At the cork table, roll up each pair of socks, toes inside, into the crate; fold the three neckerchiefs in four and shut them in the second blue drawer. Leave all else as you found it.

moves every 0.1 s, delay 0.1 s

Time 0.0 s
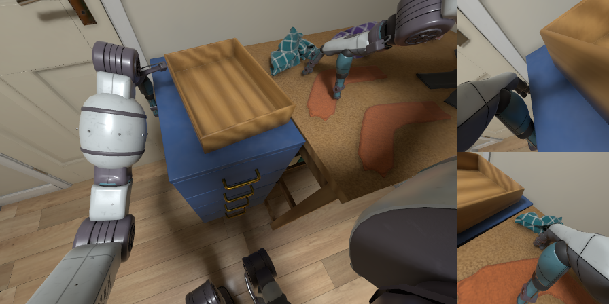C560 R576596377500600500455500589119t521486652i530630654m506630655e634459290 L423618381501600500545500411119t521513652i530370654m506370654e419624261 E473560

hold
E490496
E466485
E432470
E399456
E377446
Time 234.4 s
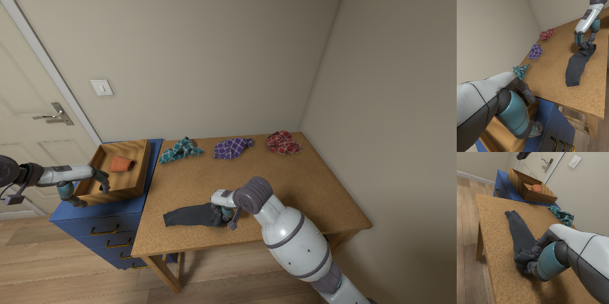C541 R492661340504600498426505567000t523551651i529572654m506569653e588653256 L379628343500600500443500418050t522477653i530407655m506407655e326559216 E494541

R493493507492495492500m500495498
R496495506494497493500
R498497504496498496500
hold
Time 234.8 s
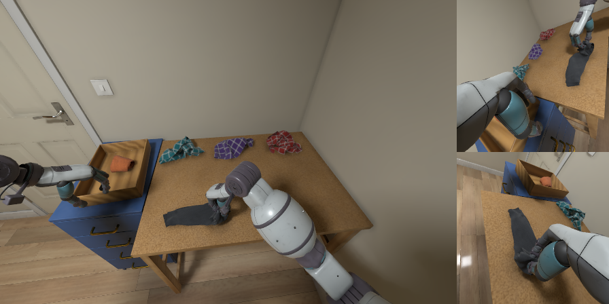C541 R490658343515598488423519561000t523551651i529572654m506569653e582650270 L379628343500600500443500418050t522477653i530407655m506407655e326559216 E494541

hold
hold
Rm500495498
hold
R500501500499500499500
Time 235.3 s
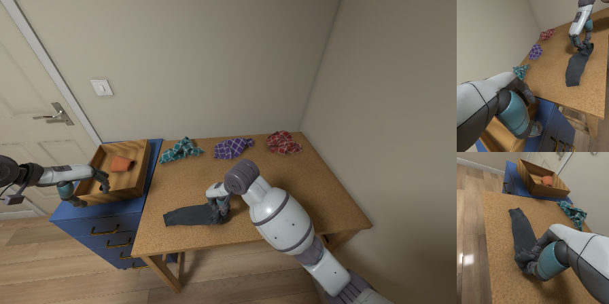C541 R490658343516598488423520560000t523551651i529572654m506569653e581650272 L379628343500600500443500418050t522477653i530407655m506407655e326559216 E494541

R498501502498498498500
R495501504497496496500
R492501506496494494500
R490502507495493492500
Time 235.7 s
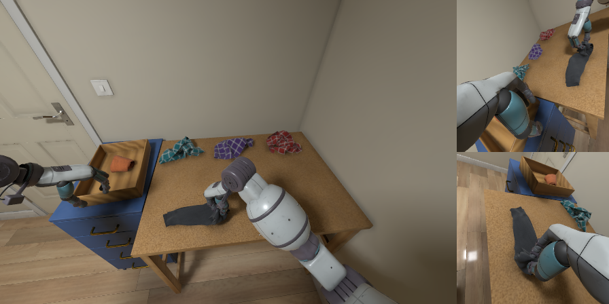C541 R489658344520597485422525557000t523551651i529572654m506569653e579649275 L379628343500600500443500418050t522477653i530407655m506407655e326559216 E494541

R489503507495492491500
R489503506495492491500
R489504506495492491500
R488505505495491492500e487486528
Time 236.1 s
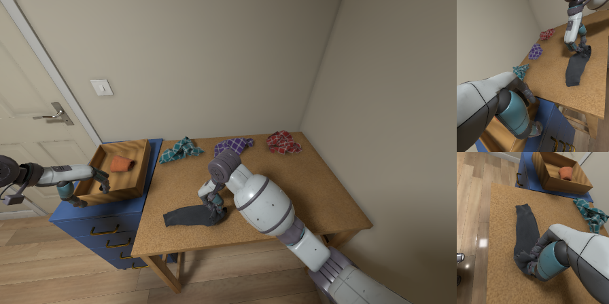C541 R486659346534592481420539546000t523551651i529572654m506569653e573645285 L379628343500600500443500418050t522477653i530407655m506407655e326559216 E494541

R487507505496490493500e495481531
R488509505497490494500e500478531
R488511505497490494500e498479528
R488512504497490494500e492485521
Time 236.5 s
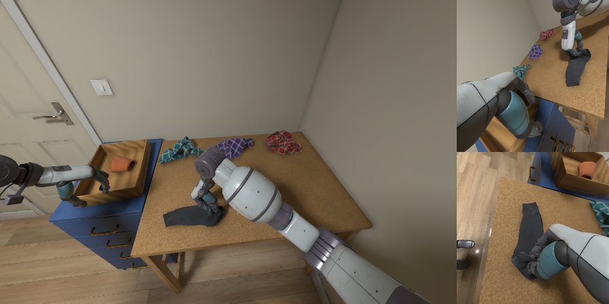C541 R481662348546587482419549532000t523551651i529572654m506569653e570638297 L379628343500600500443500418050t522477653i530407655m506407655e326559216 E494541

R489511502498492495500e489492513
R491508501499494497500
R496504501
hold
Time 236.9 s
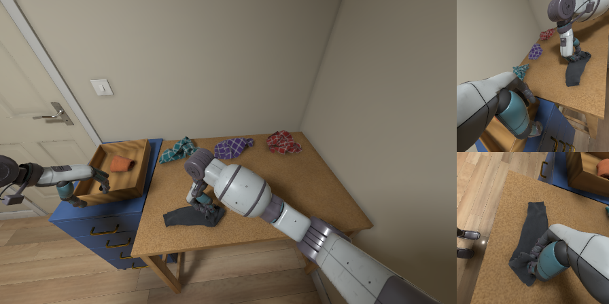C541 R478666349554583485420556522000t523551651i529572654m506568653e566633303 L379628342500600500443500418050t522477653i530407655m506407655e326559216 E494541

hold
hold
R500500500501500503500t501517494i500485495
R499500500502500507500t501515495i500487496m501497499
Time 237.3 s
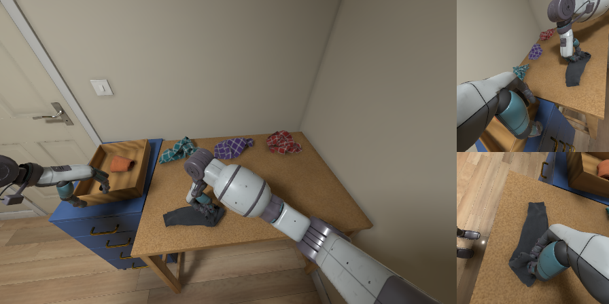C541 R477666349553584485420555522000t523551651i529572654m506568653e566633303 L379628342500600500443500418050t522477653i530407655m506407655e326559216 E494541

R500499500502500510500t500510497i500490497m500499499
R500498500503500512500t499500500i500497499m500502501
R500498500504500513500t498490501i500504500m500508501
R499499500504499513500t498492501i500501500m500504501
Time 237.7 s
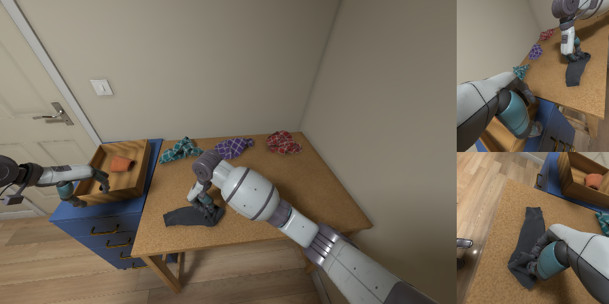C541 R476666350540591489413542524001t523550652i529572654m506570654e571636300 L379628342501600500443501418050t522477653i530407655m506407655e326558216 E494541

R498500500503499513500t498489501i501505500m500506500
R497500501503500514500t499495501i500502500m500501500
R496500501503500514500t500495500i500505500m500505500
R497500501504500513500t500499500i500502500m500502500
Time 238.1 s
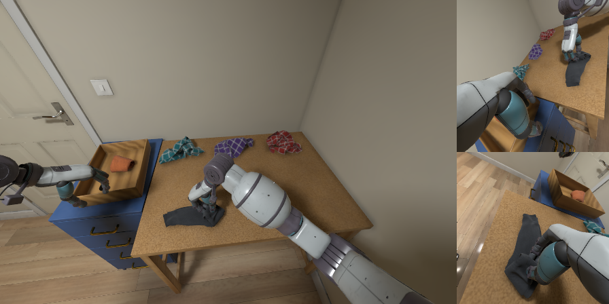C541 R475666350523597494406523525017t521539653i530576654m506576654e577639293 L379628342501600500443501418050t522477653i530407655m506407655e326558216 E494541

R497500501504500513500t500496500i500505500m500505500
R498501501504501513500t500499500i500502500m500502500
R500500500504502513500t500495500i500505500m500505500
R502499499504503512500t500498500i500502500m500501500
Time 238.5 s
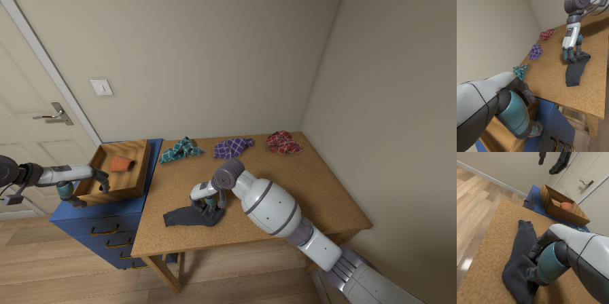C541 R473666351505600499404505527023t521536653i530580654m506580654e582643285 L379628342501600500443501418050t522477653i530407655m506407655e326558216 E494541

R506494498503505511500t500495500i500505500m500504500
R509488497503508509500t500498500i500502500m500501500
R514482496503510509500t501495500i500505500m500505500
R515479495504510508500t501498500i500501500m500502500
